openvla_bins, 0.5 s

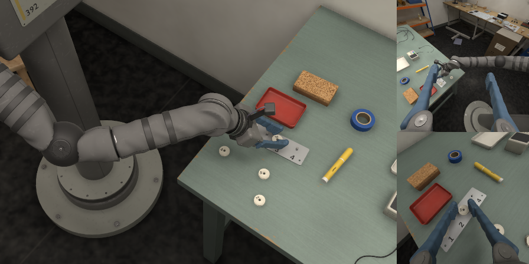R 208 12 1278, 70 20 68, 23 84 -49, 26. L -24 -325 1026, 5 100 4, -100 5 4, 124. Camera 1150, -1 -51 -86

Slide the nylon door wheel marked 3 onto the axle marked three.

136 128 132 128 128 128 0 128 128 128 128 128 128 255
